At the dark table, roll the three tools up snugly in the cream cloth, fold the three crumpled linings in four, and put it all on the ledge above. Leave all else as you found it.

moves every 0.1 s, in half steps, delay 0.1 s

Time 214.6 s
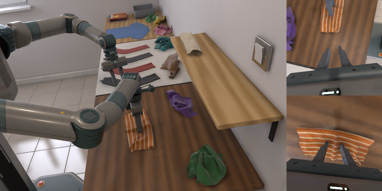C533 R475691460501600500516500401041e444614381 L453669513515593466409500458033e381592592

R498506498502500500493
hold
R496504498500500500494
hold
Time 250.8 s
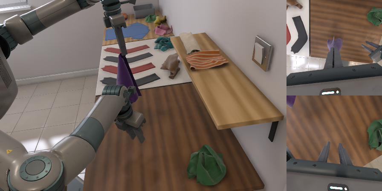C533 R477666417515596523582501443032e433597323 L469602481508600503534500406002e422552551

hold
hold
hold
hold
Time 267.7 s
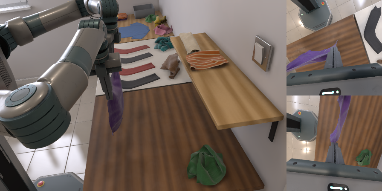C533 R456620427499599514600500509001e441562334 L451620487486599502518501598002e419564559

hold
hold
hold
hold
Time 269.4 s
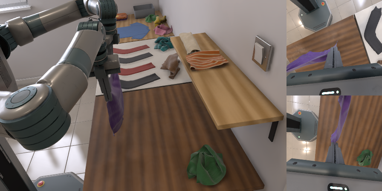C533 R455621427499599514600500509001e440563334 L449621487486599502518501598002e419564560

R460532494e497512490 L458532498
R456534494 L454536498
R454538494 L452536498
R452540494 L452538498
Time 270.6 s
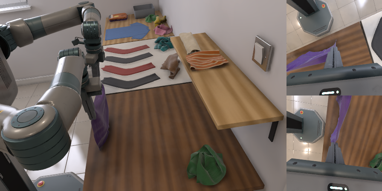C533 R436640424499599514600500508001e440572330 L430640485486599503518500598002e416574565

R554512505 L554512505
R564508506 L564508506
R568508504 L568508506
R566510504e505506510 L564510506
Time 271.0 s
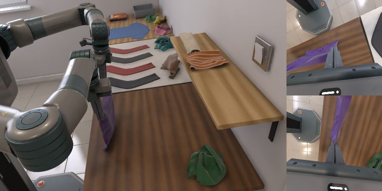C533 R444642425498599514600501508001e440574331 L439642486486599503518500598002e417575564

R560512503e507506513 L562512506
R558512503e507504515 L558512505
R556514505 L556514505
R556514505 L556516505
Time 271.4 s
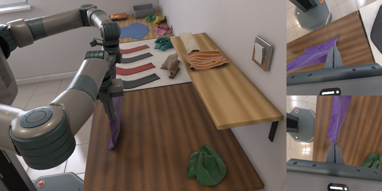C533 R455644426498599514600501508001e441575333 L449644487486599503518500598002e419576561

R554518505 L554518505
R552520503 L552520505
R550522502 L550522504
R548526502 L548526504
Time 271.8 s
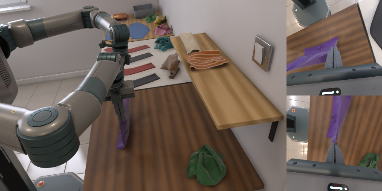C533 R464648427498599514600501508001e442577335 L458647488486599503518500598002e421578558

R546530504 L546530504
R546534504 L544534504
R544536504 L544536504
R544536504 L544538506
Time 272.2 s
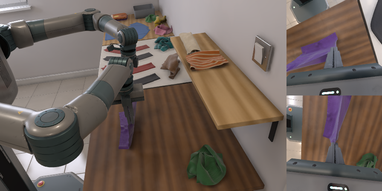C533 R472653427498599514600501508001e443580338 L466653489486599503518500598002e423581554

R544536504 L544536504
R544536504 L544536504
R544536502 L544536504
R544536502 L542538504
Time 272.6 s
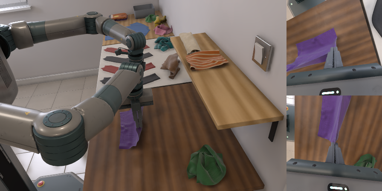C533 R479659428498599514600501508001e444584341 L474659489486599503518500598002e426584551

R542536502 L542536504
R538534503 L538532503
R532528503 L532528503
R524522502 L524522502
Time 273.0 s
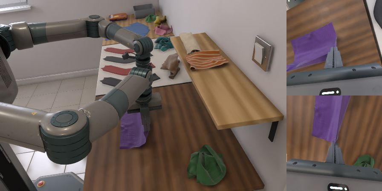C533 R486665429498599514600501508001e445587345 L481665490486599503518500598002e428587546

R516516501 L518516502
L510508501
R504502500
hold
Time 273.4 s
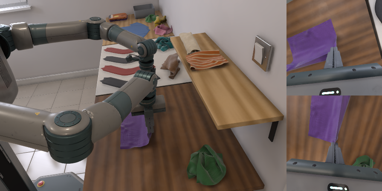C533 R489668429498599514600500508001e445589347 L484668490486599503518500598002e429589543

hold
hold
R502500500498500498500 L502502502
R504504500498500496500 L504504502
R510508503501500492500 L508508505
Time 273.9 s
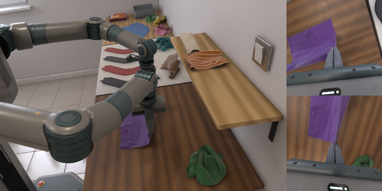C533 R490668429499599514600500508001e446589348 L484668490486599503518500598002e429589543

R512512505501500490500 L511512507
R511516507501500486500 L511516507500498498500
R507518507499500484500 L507520507
R499520506500500482500 L501520508500500498500
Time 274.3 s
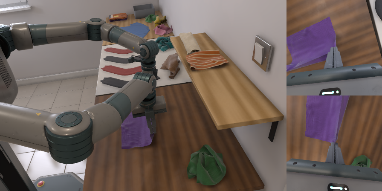C533 R492671430505599514599494508001e445590348 L486670491486599503517500599002e429590542

R493518505500500482500 L491520507500502500500
R481518506502500482500 L481520506500504500500
R473516506502500482500 L472518503
R466516503499500484500e495508488 L466518503500504500500
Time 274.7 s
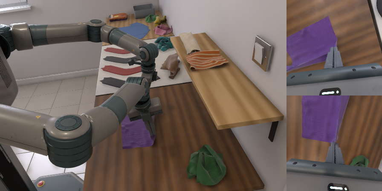C533 R491674431515598514598484508001e445592346 L485674492486599503518500598002e428592543

R462516503499500484500e495506488 L462516503500504500500
R462514503499500484500 L460516502500504500500
R462516501500500482500 L460516502500504500500
R462514501500500482500 L460516500e491506515
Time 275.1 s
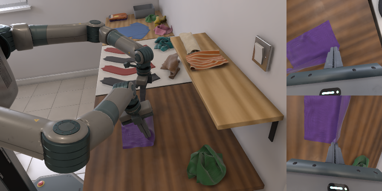C533 R486677431523596514597476508001e444593343 L480677493487599503520500598002e426594547

R462514501500500482500 L462516501500504502500
R460514500501500484500 L462514501
R460514500501500484500 L460514500500502502500
R460514500502500482500 L458514498500502502500
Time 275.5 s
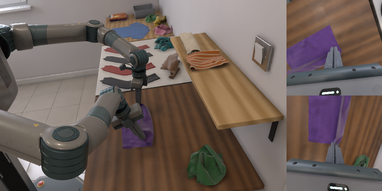C533 R479680432533593514593465508001e442596341 L473680493486599503522500598002e424595550

R460512500500500482500 L458514498
R458514498500502482500 L458514500502502502500
R458514500499502484500 L458516500502504502500
R458516500499502484500 L458518498
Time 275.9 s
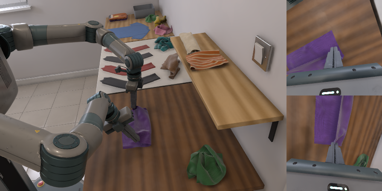C533 R473682431543589514590456508001e441600340 L467683493486599504523500597002e422596553

R456518498499500484500 L456518498500502502500
R456518498499500486500 L456518498500502502500
R456518498499500486500 L456516498
R460514498499502486500e493532507 L460516498500502502500
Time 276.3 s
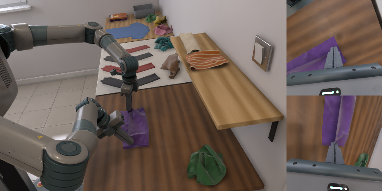C533 R466685431550586513586449508001e439606340 L460686493485599504525500597002e420598555

R464514497499500488500e493528507 L464514497
R472510497501500490500e495520506 L472512497
R478508498501500494500 L478508498
R486504499
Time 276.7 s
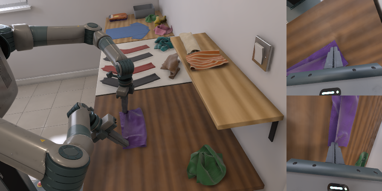C533 R461688431555582513582443508001e438611341 L455688492484599504526500597002e419600557

hold
L496500500
hold
hold
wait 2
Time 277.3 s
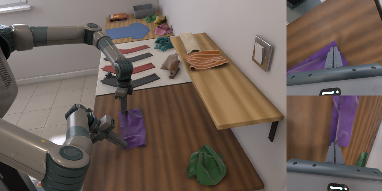C533 R460688431556582513582443507001e438612342 L454689492484599504526500597002e418601557

hold
L500494500
L502488498
L504480498
R498498500500500498500 L506474499
L508466497
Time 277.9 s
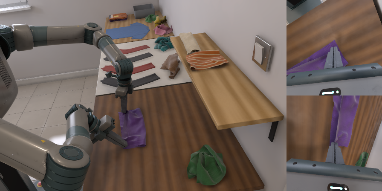C533 R460688431556582513582443507001e438612342 L454687492484599504526500597002e418600557

L512460497
L514458495502500502500
L516456495
L516454495
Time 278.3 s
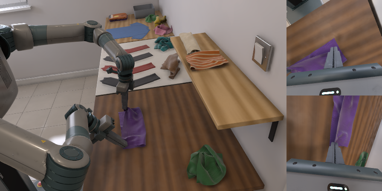C533 R460688431557581513581442507001e438612342 L456681492483599504526500597002e419597557

L518452496
L520450496
L521452494
L514464495
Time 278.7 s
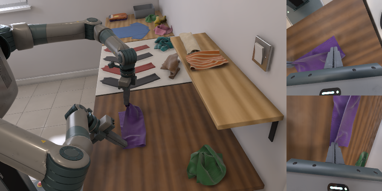C533 R460688431557581513581442507001e438612342 L459675491483598505526500597002e421593555

L506478497
L490498499
L476514500
L466528501
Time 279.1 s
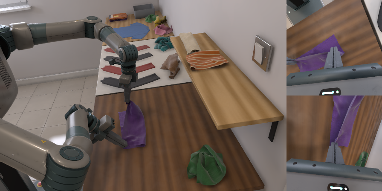C533 R460688431557581513581442507001e438612342 L461671491483598505526500597002e422591555

L464534501
L466536503e489516511
L468536501
L470536503
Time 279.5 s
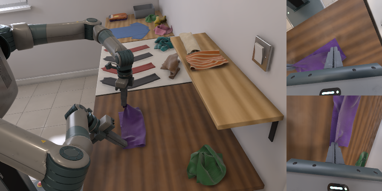C533 R460688431557581513581442507001e438612342 L455677491483598505526500597002e420594557

L472536501
L476536502
L478536502
L480534500
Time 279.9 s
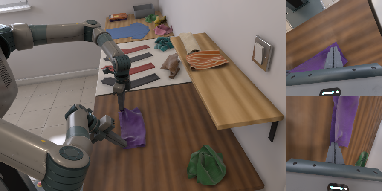C533 R460688431557581513581442507001e438612342 L451683491483598505526500597002e419596558

L484530501
L488524499
L492518499
L496510500
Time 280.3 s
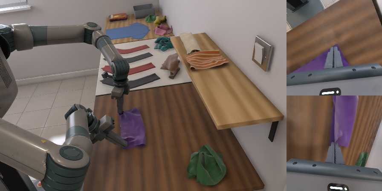C533 R460688431557581513581442507001e438612342 L449688491483598505525500597002e418600558

L498504500
hold
hold
R500498500500500500510 L498498500500502500507
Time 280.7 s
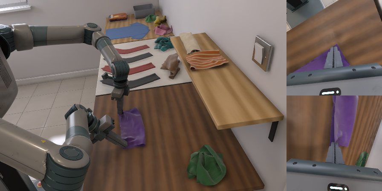C533 R460688431557581513581442507001e438612342 L449689491483598505526500597002e417601558

R500496498500500500514 L498498500500502500515
R502494498 L496496502
R502492498500500500506 L496496502500500498507
R502492498 L494494503
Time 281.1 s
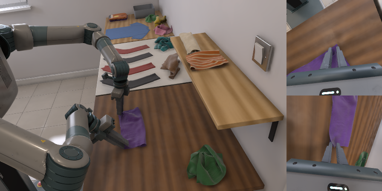C533 R460688431556581513581442507022e438612342 L448689492483598505526500596024e417601558

R502492496 L494494503
hold
R500494498
hold
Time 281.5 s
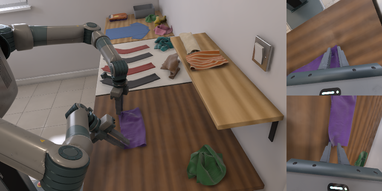C533 R461687431556582513581442507021e438611341 L448688492483599505526500597024e417600559

hold
hold
R499498490 L494492501
R498498480 L491486505500500502500
R499494468 L487476509
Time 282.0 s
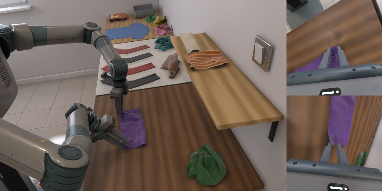C533 R461687430556582513581442507021e438611341 L447688492483598505526500597024e417600560

R500492460500502500503 L485470513500498502500
R502486460504506504500 L485464515500492500500
R501482466505512510504 L486462519500486500500
R503476472509516515500 L490460519500482500500
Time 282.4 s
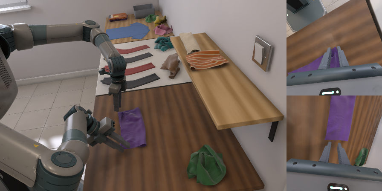C533 R461686425556582513582443506024e436609335 L446684494483598505525500597024e415598562

R506472476509518517503 L492460521500480500500
R508468481509520517500 L494460520500478500500
R510466483509520517503 L494462520500478500503
R509466489509520517500 L494464520500478500500
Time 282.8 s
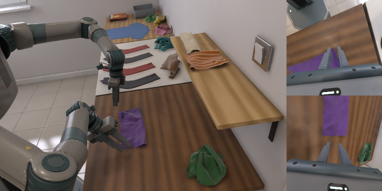C533 R462681420549586511587451494034e435606330 L444677498482598502513500599026e412595567

R507468493509520517500 L496466520500478500500
R506468497507522515500 L496466520500478500500
R506472497507522515505e508478505 L496466518500476500500
R506474499505524512500 L496468518500476500500
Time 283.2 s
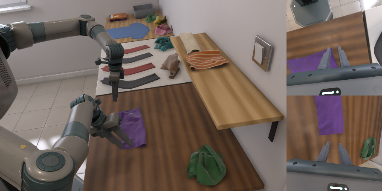C533 R464676419542590510590460482039e435602328 L444672501482598500500500600027e410592570

R506476499505524512500 L496468518500476500500
R504476500503524510500 L497470516500476500500
R504476500503524510505 L498468518500476500500
R504476502503524510500 L499470516500474500500
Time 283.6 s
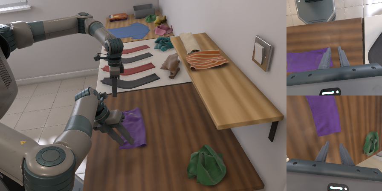C533 R465672419537593507589467468044e436599330 L444667504483598497486500599027e407589574

R504478502505526512503 L499470516500474500500
R506478503505526512500 L499472516500474500500
R506480501505526512500 L498472518500476500500
R506480503503524510500 L501472516500476500500e487480515
